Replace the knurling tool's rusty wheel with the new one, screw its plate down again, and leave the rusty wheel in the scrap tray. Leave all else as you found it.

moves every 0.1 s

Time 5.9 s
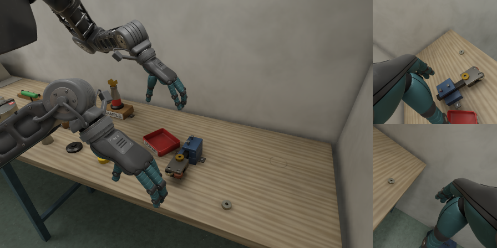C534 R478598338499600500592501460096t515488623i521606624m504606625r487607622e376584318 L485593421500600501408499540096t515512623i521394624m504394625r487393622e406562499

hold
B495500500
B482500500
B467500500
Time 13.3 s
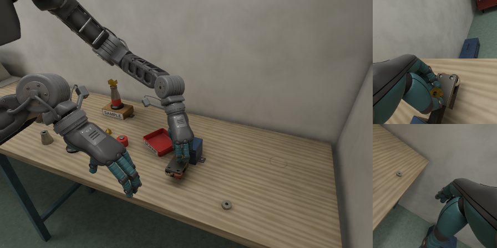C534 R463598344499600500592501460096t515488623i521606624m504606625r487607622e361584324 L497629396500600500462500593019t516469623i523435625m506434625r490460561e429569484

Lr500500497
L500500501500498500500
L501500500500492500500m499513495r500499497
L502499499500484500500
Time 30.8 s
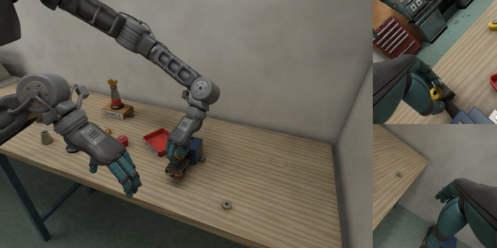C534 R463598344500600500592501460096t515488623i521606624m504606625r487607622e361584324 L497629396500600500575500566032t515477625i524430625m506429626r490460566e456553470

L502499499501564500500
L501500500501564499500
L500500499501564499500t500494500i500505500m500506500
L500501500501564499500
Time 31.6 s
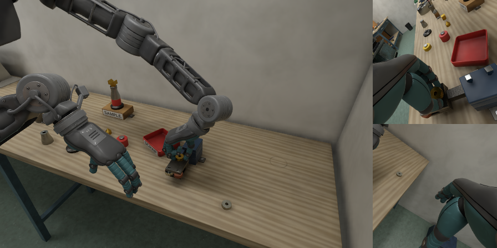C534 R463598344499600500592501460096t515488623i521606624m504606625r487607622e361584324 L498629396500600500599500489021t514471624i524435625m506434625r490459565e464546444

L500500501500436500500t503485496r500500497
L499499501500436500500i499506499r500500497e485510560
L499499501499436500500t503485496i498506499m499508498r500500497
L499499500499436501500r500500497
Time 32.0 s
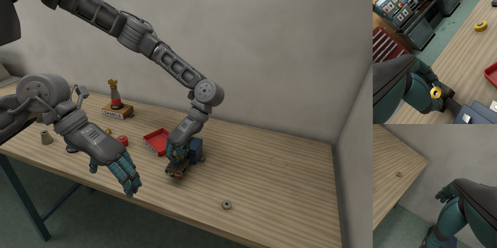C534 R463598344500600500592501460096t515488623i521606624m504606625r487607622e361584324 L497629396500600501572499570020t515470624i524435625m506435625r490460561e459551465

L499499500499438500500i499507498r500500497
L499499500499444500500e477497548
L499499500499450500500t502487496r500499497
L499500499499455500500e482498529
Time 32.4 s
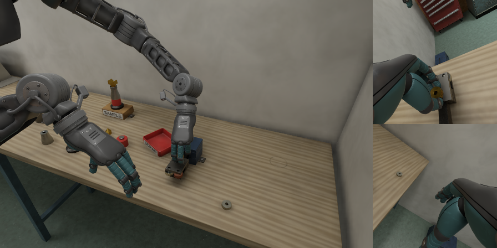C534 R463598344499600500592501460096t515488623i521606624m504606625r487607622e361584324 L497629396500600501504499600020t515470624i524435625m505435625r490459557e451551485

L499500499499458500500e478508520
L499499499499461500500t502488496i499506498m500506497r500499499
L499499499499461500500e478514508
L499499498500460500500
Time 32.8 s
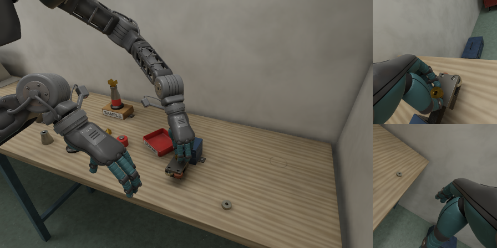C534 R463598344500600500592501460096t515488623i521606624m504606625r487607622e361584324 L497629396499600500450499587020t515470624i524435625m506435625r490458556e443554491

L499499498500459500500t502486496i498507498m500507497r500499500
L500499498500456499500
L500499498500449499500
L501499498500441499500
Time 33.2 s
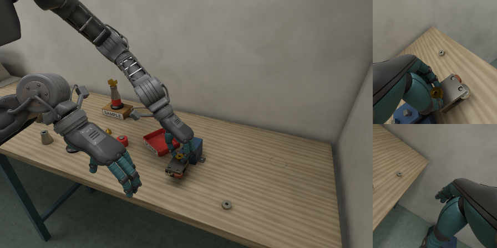C534 R463598345499600500592501460096t515488623i521606624m504606625r487607622e361584324 L497629396499600500408499538020t515470624i523435625m506435625r490457556e431566486

L501499498500437500500
L502499498500436500500
L502498499500436500500e491523430
L502498499501436500500t501489497i500505499m500505499
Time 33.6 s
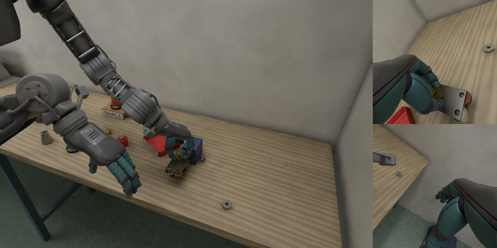C534 R463598344499600500592501460096t515488623i521606624m504606625r487607622e361584324 L497629395500600499412499452020t515471624i523436625m505436624r490457556e422580462

L502498499501436500500t500496499i500501500m500501500
L502498498501441500500t500501500i500498500m500498500e509496434
L501499498501463500500t501502500i500495500m500496500
Lt501502500
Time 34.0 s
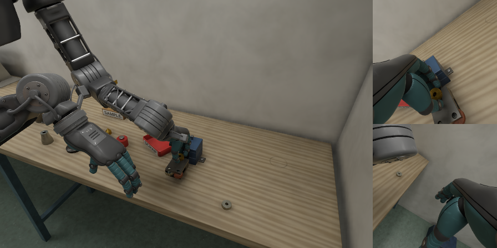C534 R463598344500600500592500460096t515488623i521606624m504606625r487607622e361584324 L498628395501600500460500408026t514473624i524433625m505432625r490457556e423580438

L499500500501498501500i500498500
hold
hold
Lt501502500i500499500m500499500r500502504
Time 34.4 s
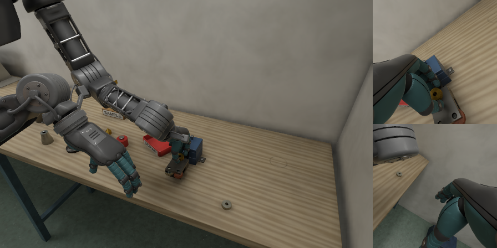C534 R463598344500600500592501460096t515488623i521606624m504606625r487607622e361584324 L498628395500600500460500408027t514474624i524432625m506432625r490457556e424580437

Lr500501505
L499500499m501499500r500501505
Lm501499500r500501505
Lt500501500i500499500r500501505
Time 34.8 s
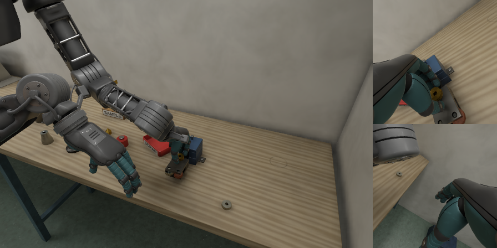C534 R463598344499600500592501460096t515488623i521606624m504606625r487607622e361584324 L497628395500600500460500408030t515476624i524431625m506430625r490459563e424580437

hold
hold
L500501500500504500500
L500501501500525500500
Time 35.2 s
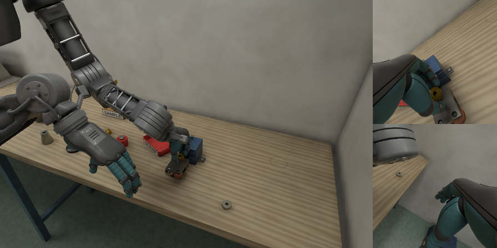C534 R463598344500600500592501460096t515488623i521606624m504606625r487607622e361584324 L497628395500600500456500410031t515476624i524430625m506430625r490459566e424580437

L499500501500547500500
L497500502500560500500e494500569
L497500501500564500500
L499500501500564500500
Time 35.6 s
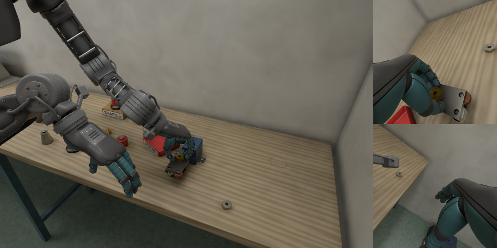C534 R463598344500600500592501460096t515488623i521606624m504606625r487607622e361584324 L497628395500600501404500472032t515477624i524430625m507430625r490459566e422580461

L499500501499564500500e513473569
L499500500499564500500
L500499502499563500500
L500499501499555500500
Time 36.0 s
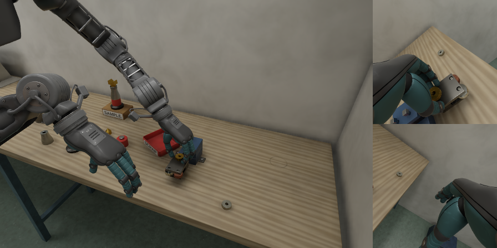C534 R463598344500600500592501460096t515488623i521606624m504606625r487607622e361584324 L496629395500600501417499556032t515477624i524430625m507430625r490459566e430567485

L501499502499547500500
L501499501499543500500
L502499502499540500500e531468506
L503499502499538500500
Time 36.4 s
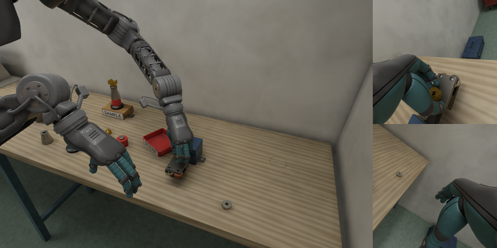C534 R463598344500600500592501460096t515488623i521606624m504606625r487607622e361584324 L496629396500600501462499593032t515477624i524430625m507430625r490459566e442554491

L503499501499537500500
L502500500500539501500
L501499500500542500500
L501499499499545500500
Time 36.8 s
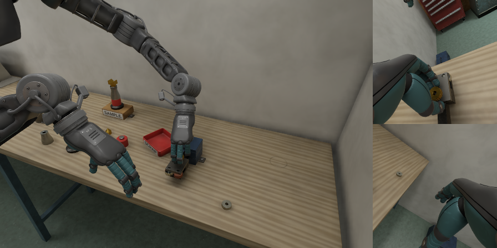C534 R463598344500600500592501460096t515488623i521606624m504606625r487607622e361584324 L497629396500600500518500598032t515477624i524430625m507430625r490459566e450551485

L501500500500551500500
L502500499500558500500
L502500498500562499500e529493442
L502500499500564499500
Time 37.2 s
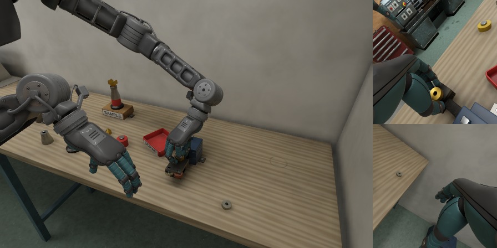C534 R463598344500600500592501460096t515488623i521606624m504606625r487607622e361584324 L497629396500600499583501555032t515477624i524430625m507430625r490459566e458551467

L501500500501564499500
L501500499502564499500t500498500i500502500m500503500
L500500499502564499500t500496500i500503500m500505500e510487452
L500500500501561499500
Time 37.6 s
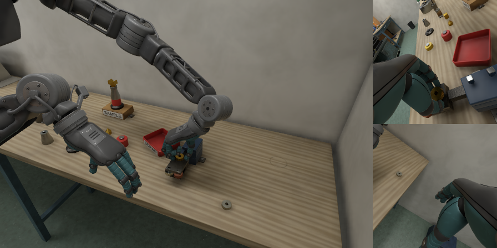C534 R463598344499600500592501460096t515488623i521606624m504606625r487607622e361584324 L497628395499600499595500470026t515474624i524432625m506433625r490459566e464547445

L500501501501524499500t500497500i500503500m500504500
L500501501501476500500t500497500i500503500m499500500
L501501503501445500500i500503500m500499500
L500500502500437500500t501496499i499500500m500502499e493508546
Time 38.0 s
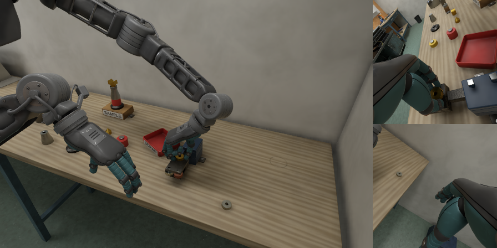C534 R463598344500600500592501460096t515488623i521606624m504606625r487607622e361584324 L497629396500600500600500502023t515472624i524434625m506433625r490459566e464547446

L499500501500436500500t501490498i499503499m500506498r500500497
L499500501500436501500t502484495i499506498m500509497
L499500501499436501500r500500497
L499500500499436500500t503485496i500506499m500509498r500500497e474503561
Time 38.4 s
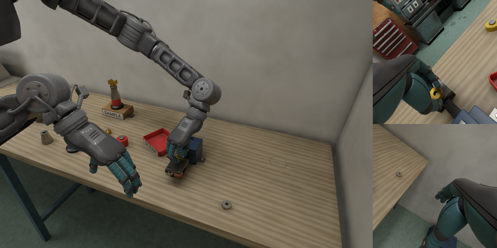C534 R463598344499600500592501460096t515488623i521606624m504606625r487607622e361584324 L497629396500600501562500579020t514470623i523435624m507435625r490459562e458551469

L498499500499441500500m499509497
L498499500499447500500r500500497
L498500500499452500500i499506498r500499497e479499532
L498500499499455500500e474509523
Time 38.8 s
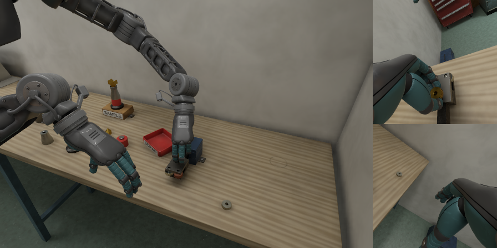C534 R463598344500600500592501460096t515488623i521606624m504606625r487607622e361584324 L497629396500600501494499600020t514470624i524435625m506435625r490459559e450550486

L498499498499457500500r500499497e467523514
L498499498499457500500e460533504
L498500498499456499500
L498500498500455499500r500499499e463534488
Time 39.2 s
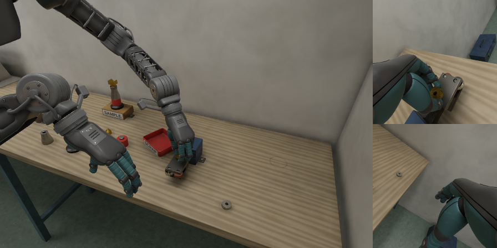C534 R463598344499600500592501460096t515488623i521606624m504606625r487607622e361584324 L497629396499600500438499579020t514470624i524436625m506435625r490458556e436561489

L499499498500452499500
L499499498500445500500
L500499498499439500500
L500499498500436499500
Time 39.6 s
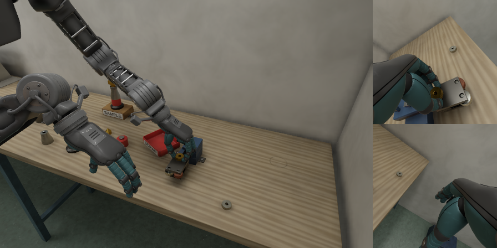C534 R463598345499600500592501460096t515488623i521606624m504606625r487607622e361584324 L497629396499600499401499513020t514470624i524436625m506435625r490457556e421576477

L501499498500435499500e482525430
L501499498501436500500e503512435
L501499499501436500500t502491498i499504499m500505498e517501440
L502499499501436500500t500498500i500501500m500501500
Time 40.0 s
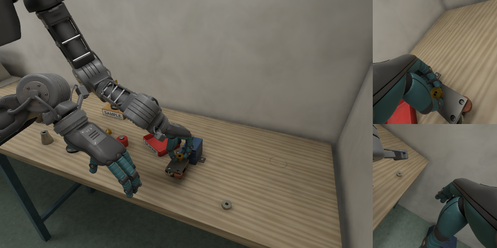C534 R463598344500600500592501460096t515488623i521606624m504606625r487607622e361584324 L497628395499600499428499431020t514471624i524436625m506436625r490457556e419582451

L501499498501445499500t500501500i500498500m500498500
L500499498501468500500t501503499i500495500m500496500
Lm500497500
Lt500503500
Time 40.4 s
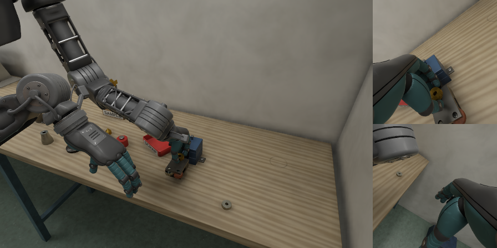C534 R463598344499600500592501460096t515488623i521606624m504606625r487607622e361584324 L497628395499600500460500408028t515474623i524431625m506431625r490457556e422580435

Li500500501m500498500r500501502
L500499499500509499500t500502501i500500501r500501505
L500499500500531499500i500499501r500501506e495505536
L499500501500552500500i500499500r500501506
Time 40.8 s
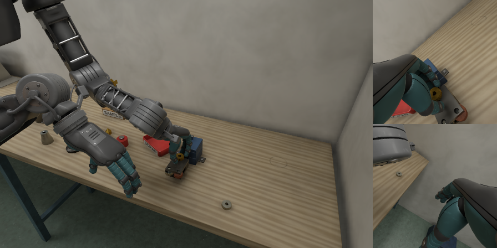C534 R463598344499600500592501460096t515488623i521606624m504606625r487607622e361584324 L497628395500600500437500423031t514477624i524431626m506430625r490458561e421581441

L498501502501562500500m501500500r500501505
L498500500500564500500e500491574
L498500500500564500500r500501502
L499499501500564500500
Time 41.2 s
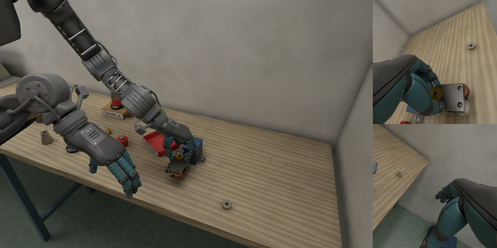C534 R463598344499600501592501460096t515488623i521606624m504606625r487607622e361584324 L497628395500600501400500500032t514477624i524430625m507430625r490460565e422578469

L499500501499564500500e524463562
L499499501499561500500
L501499502499554500500
L501499501499547500500
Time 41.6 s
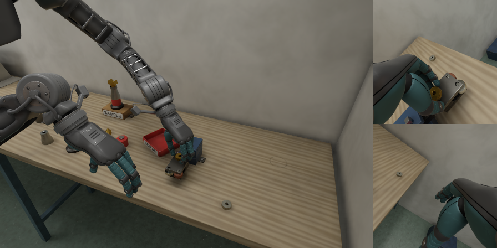C534 R463598345500600500592501460096t515488623i521606624m504606625r487607622e361584324 L496629395500600501431499572032t514477624i524430625m507430625r490460566e433564488

L501499501499543500500
L502499502499540500500
L503499502499539501500
L502499501499539501500
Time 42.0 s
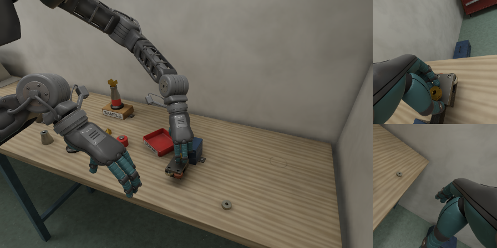C534 R463598344500600500592501460096t515488623i521606624m504606625r487607622e361584324 L497629396500600501481499598032t514477624i524430625m507430625r490460566e444553490

L502499499499542500500
L501499499500545500500
L501500499500550500500
L502500500500556500500
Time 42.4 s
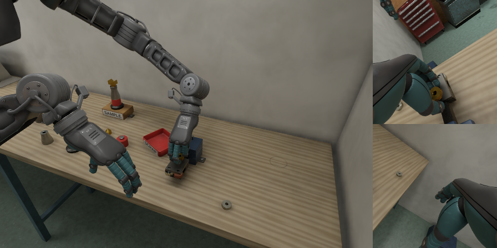C534 R463598344500600500592501460096t515488623i521606624m504606625r487607622e361584324 L497629396500600500544500590032t514477624i524430625m507430625r490460566e451553480

L501500499500561499500e529494446
L501499498500563499500
L502500499501564499500e526485439
L501501499502564499500
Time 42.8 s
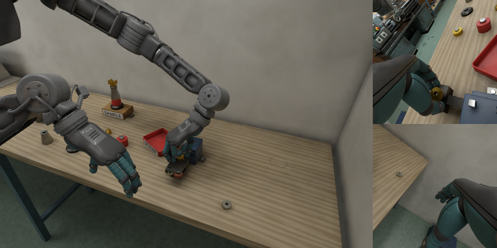C534 R463598344499600500592501460096t515488623i521606624m504606625r487607622e361584324 L497628396500600499597500523032t514477624i524430625m507430625r490460566e461550457

L501500500502564499500t501494500i500505500m500505500
L500500500501564499500
L500500500501542500500i500505500m500505500
L500501501501495500500t500496499i500502499m500502499
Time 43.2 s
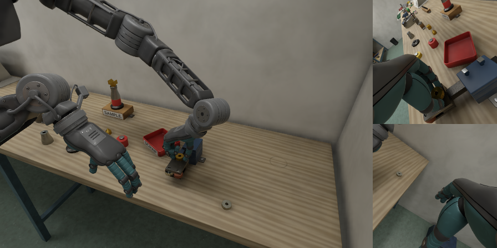C534 R463598344499600500592501460096t515488623i521606624m504606625r487607622e361584324 L497628395499600499590500456023t515473625i524434626m507434626r490460566e464546441

L500501502501455500500t500490497i499505498m499504498r500499498e498505523
L500501503501439500500t501483495i499508498m499506497r500500497
L500500501500436500500t503483495r500500497
L499500500500436500500i499507498m500507497r500500497
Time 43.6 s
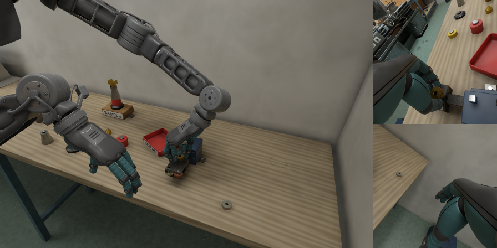C534 R463598344500600500592501460096t515488623i521606624m504606625r487607622e361584324 L497628396500600500593500537020t514470624i524436625m506435624r490460562e462549454

L499500501500436500500i498507498m500507498r500500497e478508562
L499500500499436500500r500500497
L498499500499438500500r500499497
L498499500499445500500
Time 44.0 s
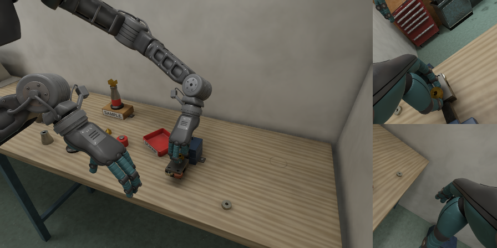C534 R463598344499600501592501460096t515488623i521606624m504606625r487607622e361584324 L497628396500600501533499594020t514470624i523436625m506435625r490459559e453552478

L499500500499451500500i499508498r500499498
L498500499499455500500e480499527
L498499499499457500500t504484496r500499498e474512519
L498499498498458499500e464527509
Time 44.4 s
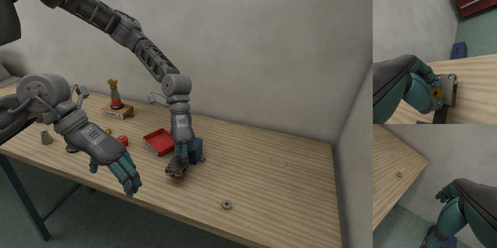C534 R463598344499600500592501460096t515488623i521606624m504606625r487607622e361584324 L497628396499600501472499596020t514470624i524436625m506435625r490458556e445553489

L498500498499457499500t504485496r500499499e460535500
L498500498500455500500t504486496i499507498m500506498
L499499498500454500500t504489497i499506498m500505498
L499499497499449499500t504490498i499505499m500504499
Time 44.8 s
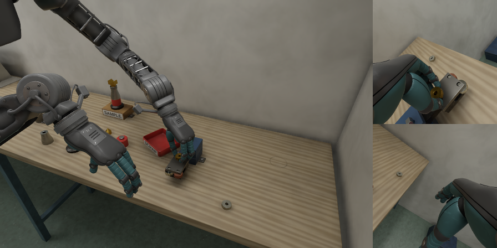C534 R463598345499600500592501460096t515488623i521606624m504606625r487607622e361584324 L497628396499600500421499561020t514470624i524435625m506435625r490457556e431566487

L499499497500442499500t504491498
L500499497500437499500
L501499498500435499500t503492498m500504499
L501499498500435499500t503493498i499504499m500503499e488519429
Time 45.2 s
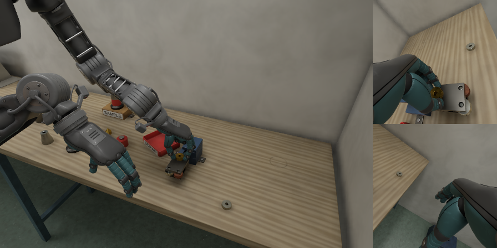C534 R463598345499600500592501460096t515488623i521606624m504606625r487607622e361584324 L497628396499600499402499479020t515471624i524436625m506435625r490457556e417581466

L501500498500435500500t502494498i499503499m500502499e513505440
L501499499501436500500t501497500i500501500m500501500e523496444
L502499499501438499500t500501500i500499500m500499500
L500499498501456499500t500502500i500497500m500497500
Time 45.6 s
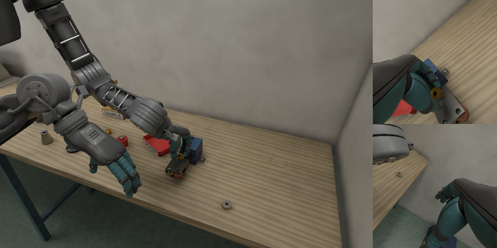C534 R463598344499600500592501460096t515488623i521606624m504606625r487607622e361584324 L497628395500600499452499412023t515472625i524435626m506433625r490457556e421581442

L499499498501479500500t500504500i500495500m500495500
Lt500505500i500495500m500497500r500501504
Lr500502506
Li500499500m501500500r500503507
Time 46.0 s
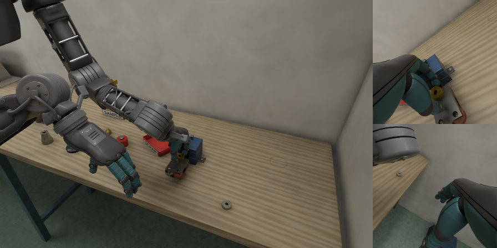C534 R463598344499600500592501460096t515488623i521606624m504606625r487607622e361584324 L497628395499600500460500408033t515477624i524429626m506429626r490459561e422580436

Lm500501500r500501505
L501499500r500500504
L502499500
hold
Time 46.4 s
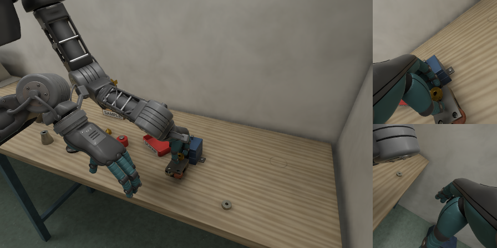C534 R463598344499600500592501460096t515488623i521606624m504606625r487607622e361584324 L497628395500600500460500408032t515477624i524429626m506430625r490460565e423580436

hold
hold
L500500501500525499500e496505529
L499500501500549499500
